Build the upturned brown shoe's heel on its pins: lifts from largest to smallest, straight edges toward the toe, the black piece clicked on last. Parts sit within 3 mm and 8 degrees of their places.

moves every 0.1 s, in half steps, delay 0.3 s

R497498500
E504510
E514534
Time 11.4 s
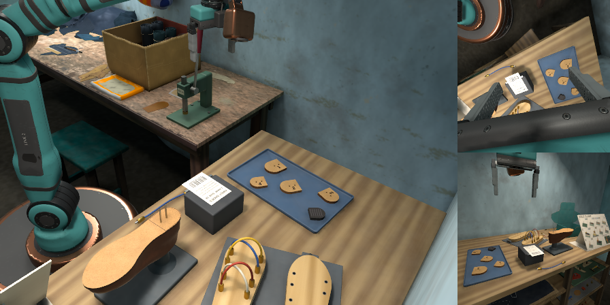C535 R494594490500600500581500559110

E527568
E539600
E547620
E549624
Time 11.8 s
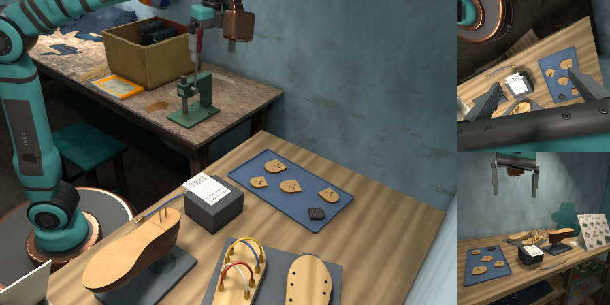C535 R494594490500600500581500559110

E543609
E531578
hold
hold
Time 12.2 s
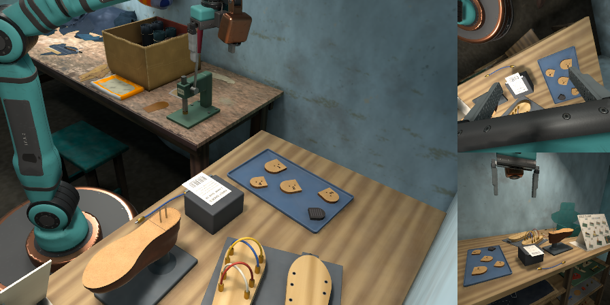C535 R494594490500600500581500559110

hold
hold
hold
hold
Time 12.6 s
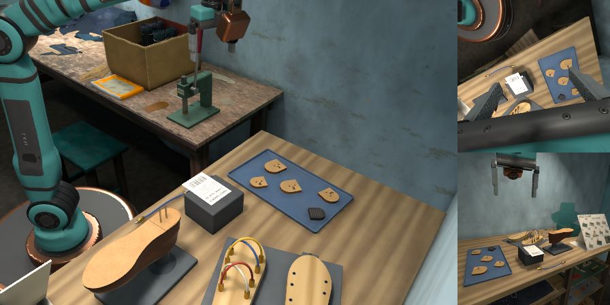C535 R494594490500600500581500559110

hold
R507510498
R518526496
R537552490498496499500
R549568486495490496500
R553572485492480491500
R549564485487470487500
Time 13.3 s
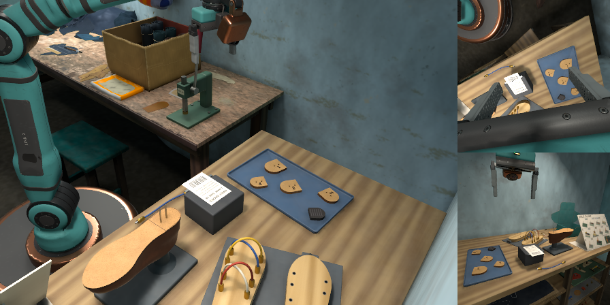C535 R495596490500600500581500559110

R541554484484464482500
R537548485484460482500
R537548486485460482500
R538548488486460481493
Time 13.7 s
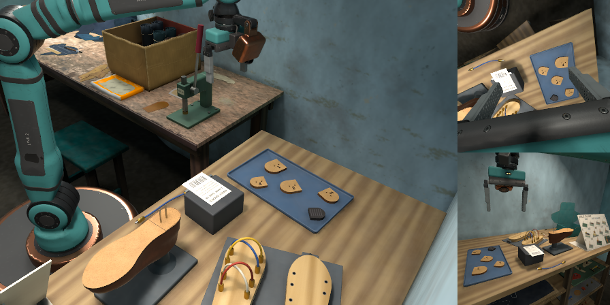C535 R504608487504600496574500567110

R537548489487460477500
R537546490489460476469
R538544489490460478500
R538544490491460478500
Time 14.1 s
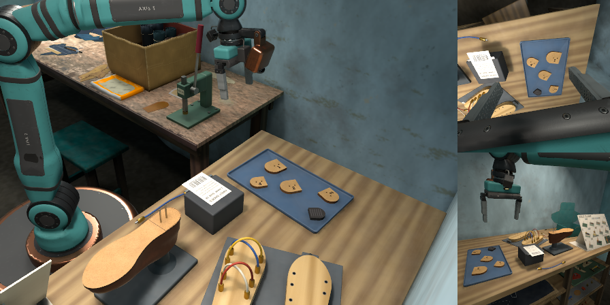C535 R512617485516598489556500583103

R537546490492462477500
R535546492494462477500
R536548494495460476500
R536548494497460476500
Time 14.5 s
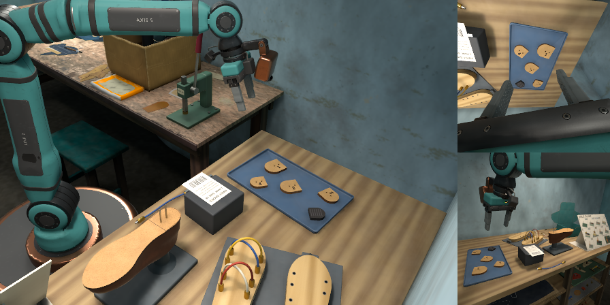C535 R519626483531594489534500594072

R534546494500460474500
R534546495501462474500
R532546497501462476500
R532548497502462476500
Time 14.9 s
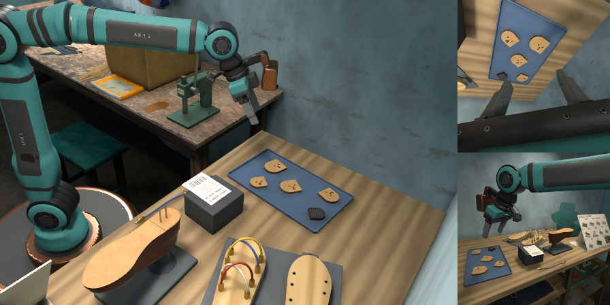C535 R526635481546589495510500599072

R530548498504460476500
R528548500505460477500
R526548503507460477500
R524550504508460477500
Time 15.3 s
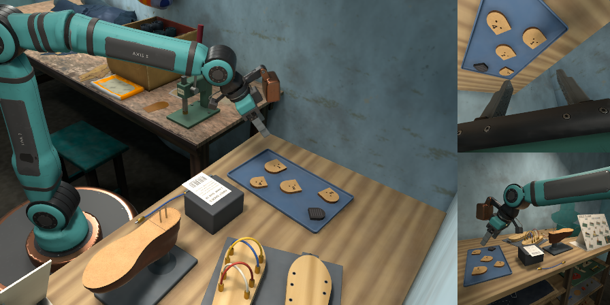C535 R532644481558581508486500599072

R523552506510462478500
R522558509508464480500
R522564510507472486500
R519566510506482489500
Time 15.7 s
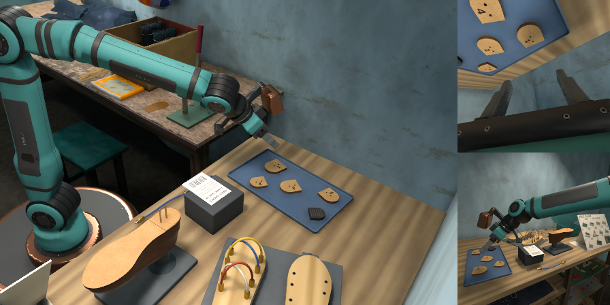C535 R538653481565572526463500593072

R515554509
R508538505501496498500
R502520504
hold
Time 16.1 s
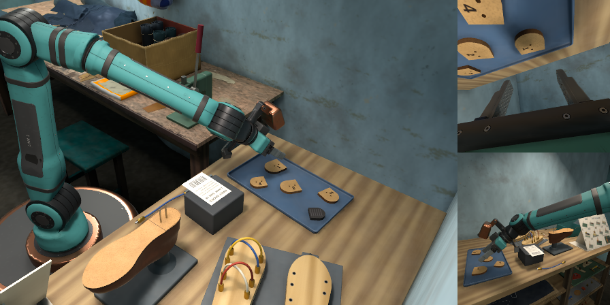C535 R542665482565564541447500585072

hold
hold
hold
hold
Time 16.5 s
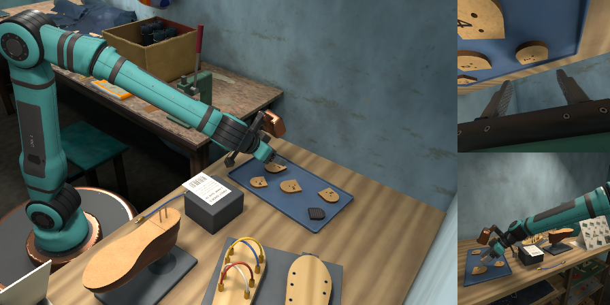C535 R543670483565563542445500584072

R497494501
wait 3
R503504509
R511512517
R515522522
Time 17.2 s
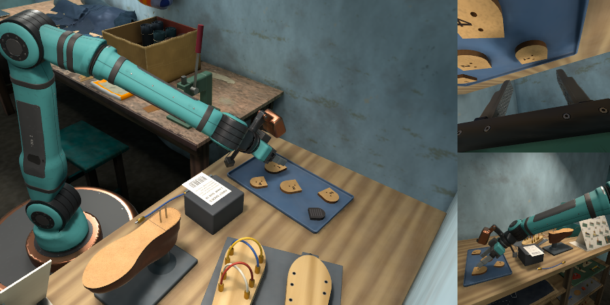C535 R543670483565563542445500584072

R512528518
R507532512
R502530504
R499524502
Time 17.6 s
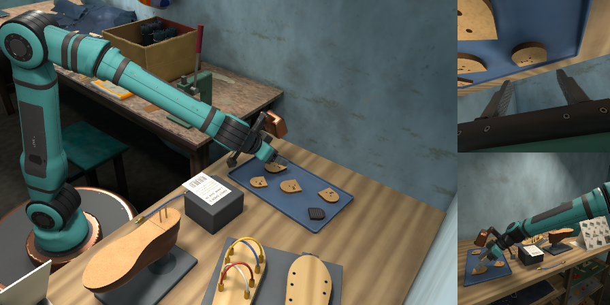C535 R545673486565563542445500584072

R497520501
R497516501
R497512501
hold
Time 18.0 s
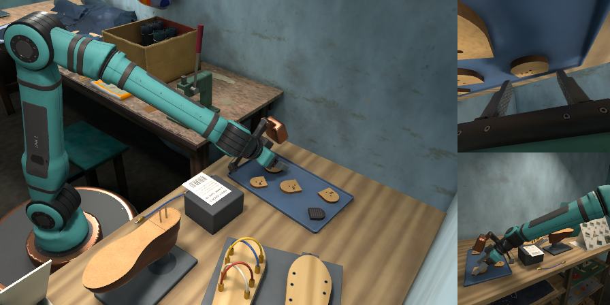C535 R546678487565563542445500584072

hold
hold
R498496499500500500460
R498496499500500500460
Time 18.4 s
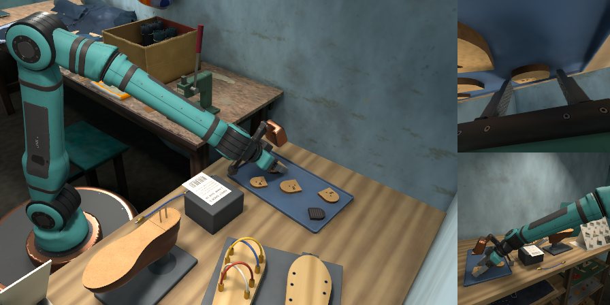C535 R546681487565563542445500584072

R498496499500500500460
R497498501501500498490
R497498501501500498490
R497498501500500500490
hold
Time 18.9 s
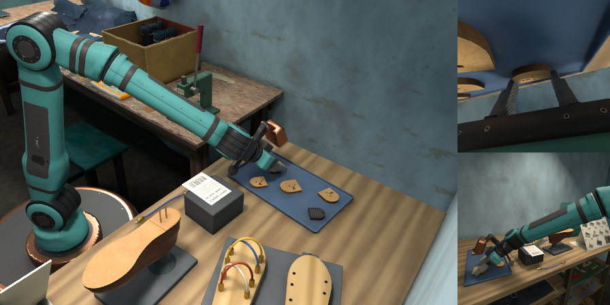C535 R546680487565563542445500584053

hold
hold
hold
hold
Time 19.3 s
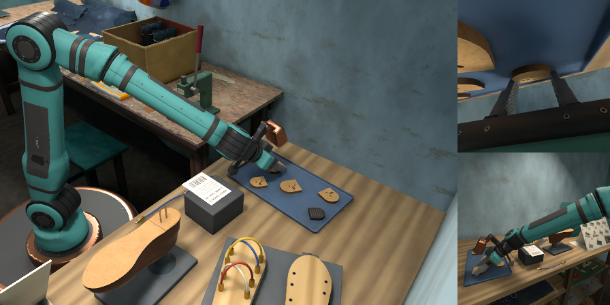C535 R546681487565563542445500584053

R497480501
R495458497
R487426487501504498500
R479406477501510498500
R473402468500522500500
R471410460498534499500
